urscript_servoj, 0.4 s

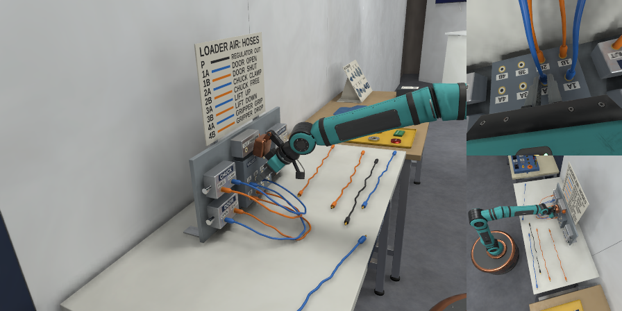R joints -20 5 103 -10 27 14, 809 254 113, 68 16 -71, -23 97 0, 13. Camera 63 1135 650, 66 -66 -36, -73 -68 -8
servoj([-0.3483, 0.0912, 1.8062, -0.1705, 0.4763, 0.2358])
rq_move(224)

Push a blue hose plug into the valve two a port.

servoj([-0.3484, 0.0966, 1.8004, -0.1697, 0.4783, 0.2350])
rq_move(255)
